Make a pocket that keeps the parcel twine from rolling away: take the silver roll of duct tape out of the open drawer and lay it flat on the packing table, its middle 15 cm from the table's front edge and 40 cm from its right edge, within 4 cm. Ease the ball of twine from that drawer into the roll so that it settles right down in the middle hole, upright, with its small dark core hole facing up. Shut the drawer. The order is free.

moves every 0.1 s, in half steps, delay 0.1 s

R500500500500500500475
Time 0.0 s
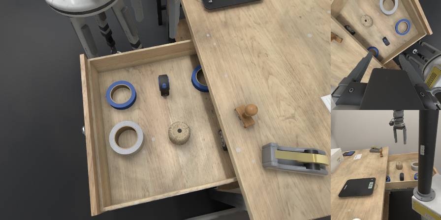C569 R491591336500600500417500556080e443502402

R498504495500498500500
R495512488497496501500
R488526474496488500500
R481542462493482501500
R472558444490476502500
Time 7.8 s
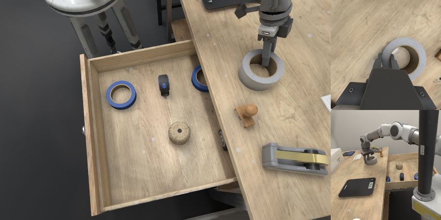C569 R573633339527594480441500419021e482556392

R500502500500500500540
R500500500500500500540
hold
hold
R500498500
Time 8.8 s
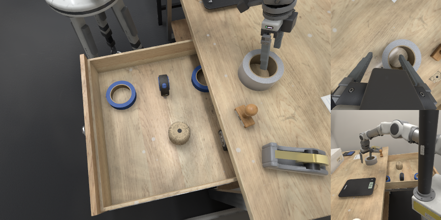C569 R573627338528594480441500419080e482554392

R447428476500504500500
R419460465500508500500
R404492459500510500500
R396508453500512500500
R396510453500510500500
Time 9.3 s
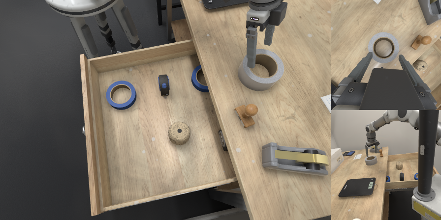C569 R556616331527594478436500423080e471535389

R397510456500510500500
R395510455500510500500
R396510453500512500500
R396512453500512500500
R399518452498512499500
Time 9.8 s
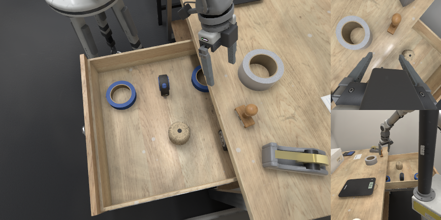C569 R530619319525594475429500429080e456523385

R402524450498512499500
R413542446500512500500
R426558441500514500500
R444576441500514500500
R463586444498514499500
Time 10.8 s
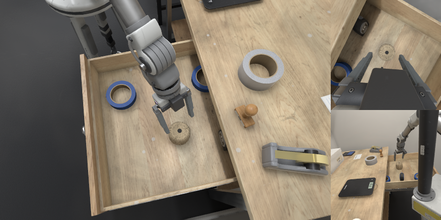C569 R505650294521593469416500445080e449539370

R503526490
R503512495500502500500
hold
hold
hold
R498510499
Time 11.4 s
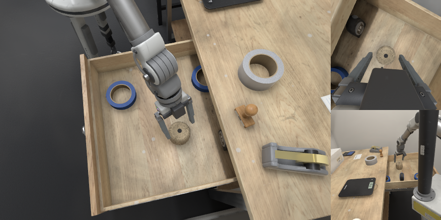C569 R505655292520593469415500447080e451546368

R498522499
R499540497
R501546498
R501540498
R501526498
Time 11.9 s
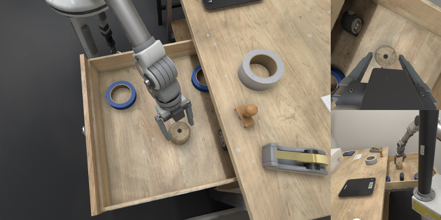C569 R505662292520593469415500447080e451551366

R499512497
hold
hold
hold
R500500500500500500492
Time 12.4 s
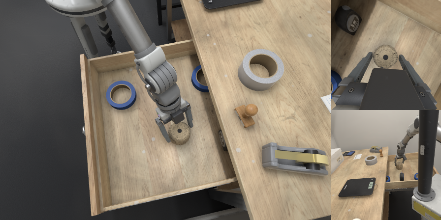C569 R505665292520593469415500447080e452554366

hold
R500500500500500500492
R500500500500500500492
hold
hold
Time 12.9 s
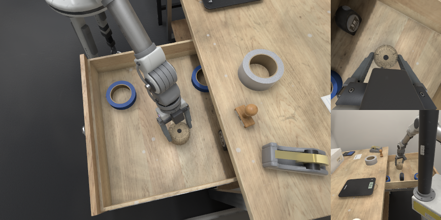C569 R505665292520593469415500447070e452554366

R500498500
R500488500500498500492
R500470500
R501442503500496500500
R501418507500492500500
R497400519500490500500
R494390530500490500500
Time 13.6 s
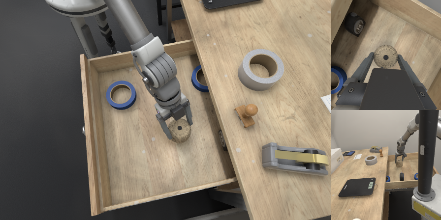C569 R505655292521593469417500444069e450546367

R494386539500490500500
R497388543500490500500
R503390544500488500500
R513392546500488500500
R534404548502486501500
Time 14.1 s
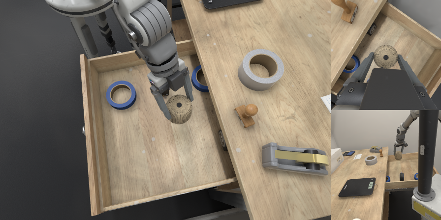C569 R504627302524593471423500437069e442524376

R560418554502486501500
R583438552500486500500
R599456549500486500500
R608478542500488500500
R614490541500488500500
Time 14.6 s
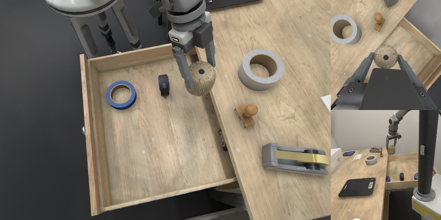C569 R520608314527593474431500428069e445516384

R613498538500488500500
R614498536500490500500
R612500535498490499500
R608502535499490497500
R590506529
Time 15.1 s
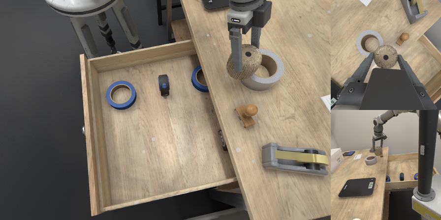C569 R548607324529593477438500422069e462528386

R569510523500496500500
R547510514
R530508508
R514504503
hold
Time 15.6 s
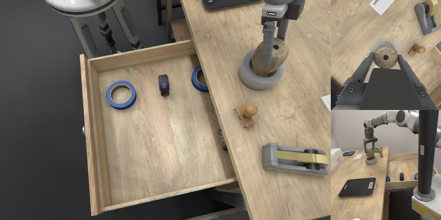C569 R565609329530593478441500419069e474542389

hold
hold
R500506500
R500516500
R500528500
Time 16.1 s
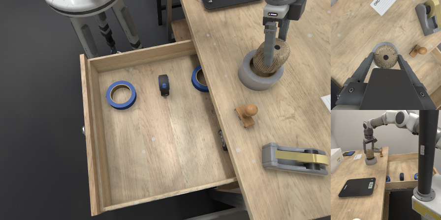C569 R565610329530593478441500419069e474542389

R500534500
R500538500
R500538500
R500536500
R499536502
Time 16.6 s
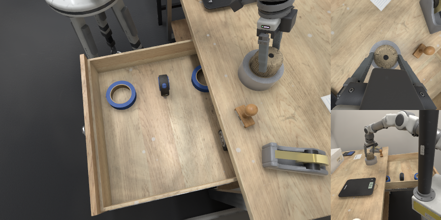C569 R566619329530593478441500419069e475545388

R500530500
R500520500
hold
hold
hold
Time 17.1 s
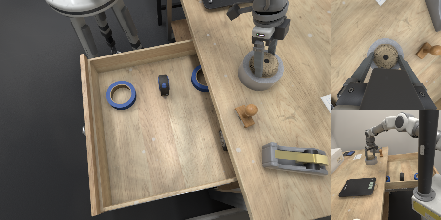C569 R566625329530593478441500419069e476547387

R500500500500500500511
hold
hold
hold
R500494500
R500482500
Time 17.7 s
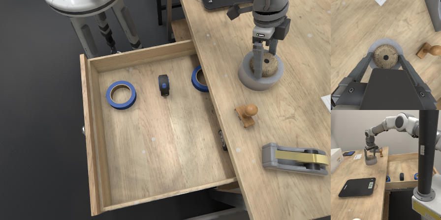C569 R566625329530593478441500419080e476547387

R499460502
R496434500
R472432493499496497500
R434452481498490495500
R399484475499488493500
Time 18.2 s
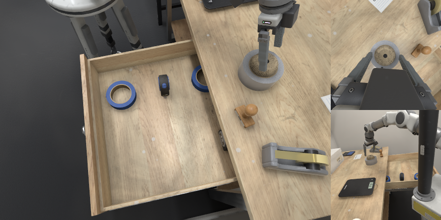C569 R564614329531593478442500419080e473541388

R388506474499486493500
R388516474499486493500
R386520473499484493500
R388518474499484493500
R388518474499486493500
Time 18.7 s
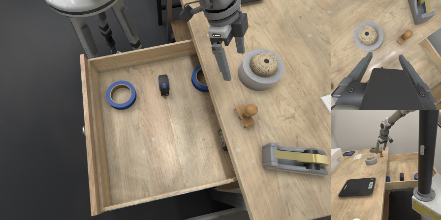C569 R537614322539590481452502412080e449523381

R391518473501486494500
R389520472501486494500
R387520471498484495500
R386518473499484493500
R388518474499486493500e384522474
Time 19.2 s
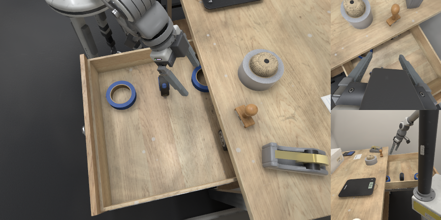C569 R509618315547587485464503407080e423520373

R386518473499486493500
R388518474499486493500
R388520474499484493500
R387520471499486493500
R389518472499486493500
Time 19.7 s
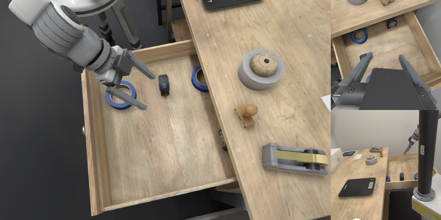C569 R481623309554584491476504403080e395527368

R386518473499486493500
R386518473499484493500
R386518473497484492500
R390520475497486492500
R386524473499486493500
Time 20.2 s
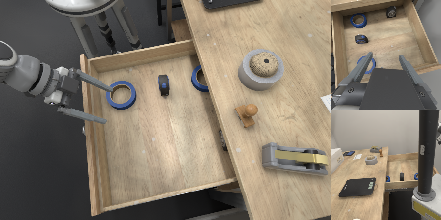C569 R453627302560580497489504401080e372540369

R391528473499484493500
R394540475499484493500
R401554478497484492500
R419574483497482492500
R442594487497482492500
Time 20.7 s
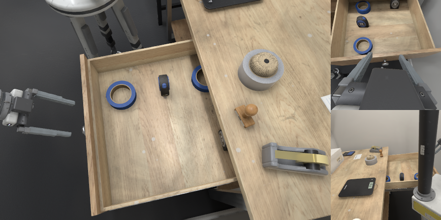C569 R426636296565576504503503400080e361557369

R470606494499482493500
R489612499499486493500
R510596503498490495500
R530570506499492497500
R539540506498496499500
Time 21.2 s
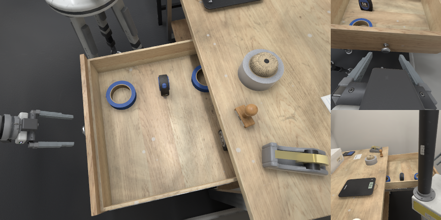C569 R418661294569571512517501401080e365581364

R535520506
R520508505
hold
hold
R500498500
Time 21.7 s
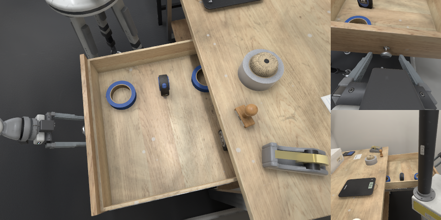C569 R425667296569571513519500402080e368584363

hold
R503500499
R511500501
R522500504
R537500507
R549500509
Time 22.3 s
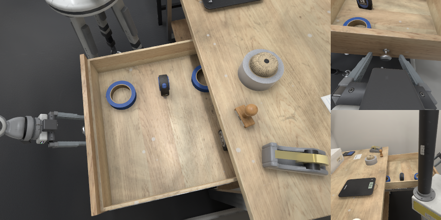C569 R428666296569571513519500402080e368584363

R570500512502500496500
R594500517502500492500
R615500521504500488500
R618500523502500487500
R623500523502500487500
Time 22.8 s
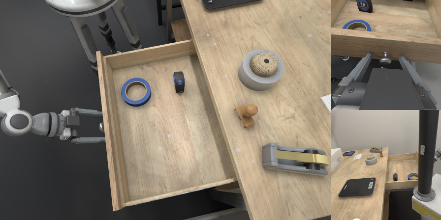C569 R447667300572568514519500402080e372583361

R624500523503500490500
R624500523503500490500
R622500524504500488500e543526490
R624500525502500487500
R624500525502500487500
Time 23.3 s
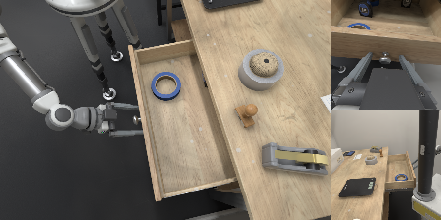C569 R475667305578561515519500402080e382587358

R624500525503500490500
R622500524504500488500
R624500525504500488500
R624500525502500487500
R624500525501500489500
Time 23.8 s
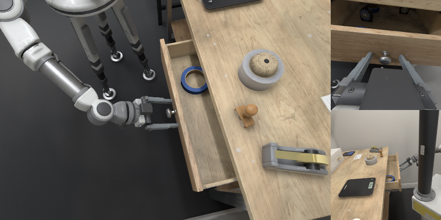C569 R504667311583554516519500402080e397594355

R620500523501500489500
R616500522503500490500
R612500522503500490500
R595500520502500492500
R579500517501500494500
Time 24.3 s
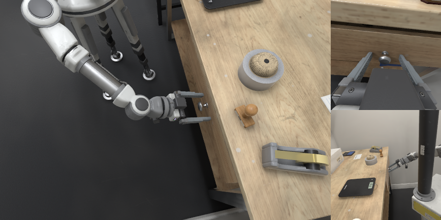C569 R532667316587546517519500402080e417601356

R556500512501502494500
R544500510
R532500507500500496500
R523500503
R517502502
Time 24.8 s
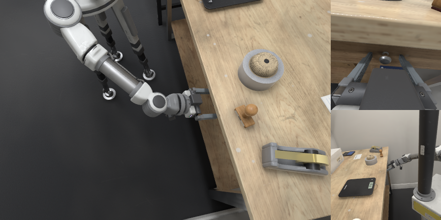C569 R543667318589543517519500402080e428604359

hold
hold
R507500504
R496496503
R472490497
R444484490
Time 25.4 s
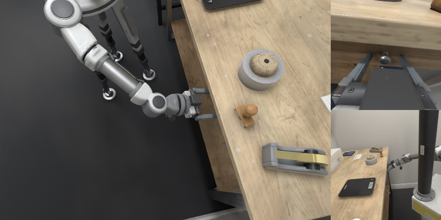C569 R543666318589542517519500402080e428604359

R422482482
R419480484
R428482487
R443484490
R462492495
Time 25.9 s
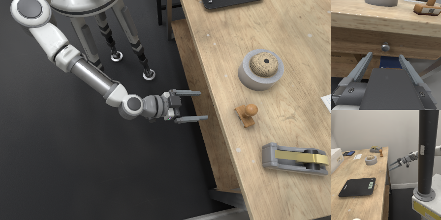C569 R525662315589542517519500402080e411600356

R475496497
R488498496
R496498498
hold
hold
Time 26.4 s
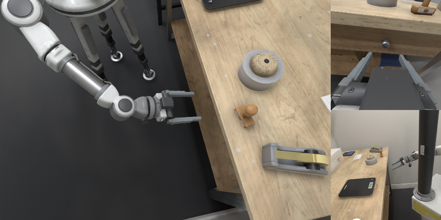C569 R520661314589542517519500402080e406599355

hold
hold
hold
hold
hold
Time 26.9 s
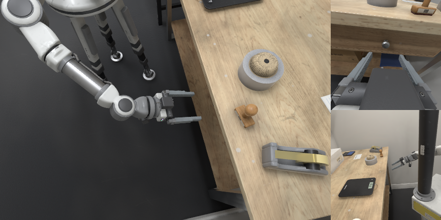C569 R520661314589542517519500402080e406599355

hold
hold
hold
hold
hold
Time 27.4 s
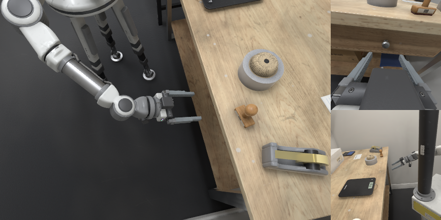C569 R520661314589542517519500402080e406599355

done
